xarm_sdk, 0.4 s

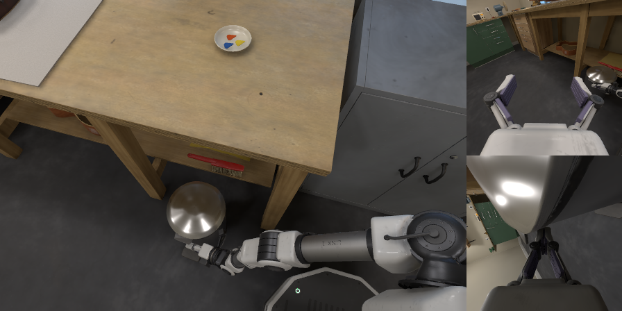R 641 -194 322, 85 -13 -50, -50 7 -87, 0. L 579 323 849, 79 -59 -17, -61 -76 -22, 96. Camera 421 -56 1528, 12 -43 -89, -96 -27 0
right.set_servo_cartesian([640.6, -193.9, 321.5, -120.1, -0.3, -98.7])
right.set_gripper_position(0)
left.set_servo_cartesian([578.9, 322.9, 848.8, -128.2, -73.8, -89.5])
left.set_gripper_position(850)

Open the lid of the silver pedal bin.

right.set_servo_cartesian([651.8, -194.9, 351.4, -119.9, -0.1, -100.2])
left.set_servo_cartesian([578.8, 323.0, 848.6, -128.0, -73.7, -89.7])
